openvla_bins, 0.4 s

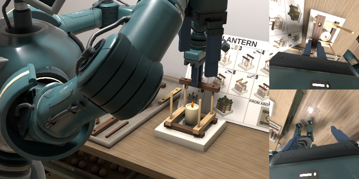R 109 -58 782, 1 90 44, 26 42 -87, 110. L 205 -27 1488, 0 90 44, -54 37 -76, 19. Base. Camera 799, -1 -90 -44

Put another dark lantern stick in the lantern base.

128 128 128 128 128 128 255 128 174 150 128 128 128 0 128 128 128
